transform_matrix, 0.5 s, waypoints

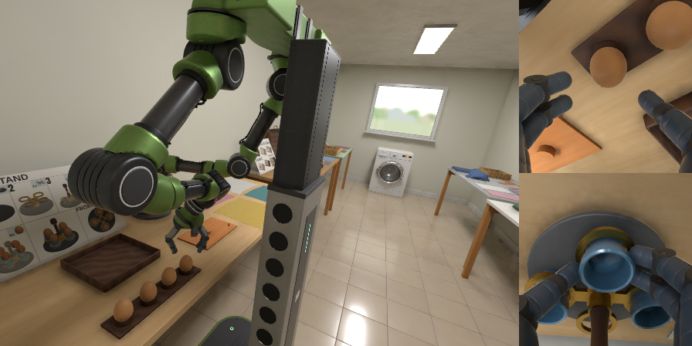R 546 -22 882, 14 5 -99, -29 96 1, 40, tips 0 -29 145, 12 29 146, -12 28 146. L 153 220 914, 10 -9 -99, 64 77 -1, 59, tips 0 38 145, 12 -38 146, -12 -37 146. Base. Camera -336 763 1381, 42 -87 -26, -88 -46 11
right matrix: -0.949 -0.286 0.135 0.546 -0.282 0.958 0.046 -0.022 -0.143 0.006 -0.990 0.882; gripper: 0.040; thumb: 0.000 -0.029 0.145; index: 0.012 0.029 0.146; middle: -0.012 0.028 0.146
left matrix: -0.760 0.643 0.100 0.153 0.636 0.766 -0.092 0.220 -0.136 -0.006 -0.991 0.914; gripper: 0.059; thumb: 0.000 0.038 0.145; index: 0.012 -0.038 0.146; middle: -0.012 -0.037 0.146
base: 0.000 0.000 0.000

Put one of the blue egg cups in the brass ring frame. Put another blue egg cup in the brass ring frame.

right matrix: -0.949 -0.286 0.135 0.546 -0.283 0.958 0.046 -0.023 -0.142 0.005 -0.990 0.880; gripper: 0.061; thumb: 0.000 -0.040 0.145; index: 0.012 0.039 0.146; middle: -0.012 0.039 0.146
left thumb: 0.000 0.039 0.145; middle: -0.012 -0.038 0.146
